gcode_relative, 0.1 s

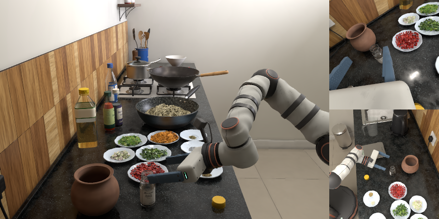R 401 -491 132, 32 -88 -36, -94 -34 -1, 96. Camera 933 41 550, -65 -68 -33, -72 69 0

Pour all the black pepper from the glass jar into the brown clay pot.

G91 G1 X4.9 Y-8.0 Z-13.0 A-1.6 B-0.6 C0.0 S92.0
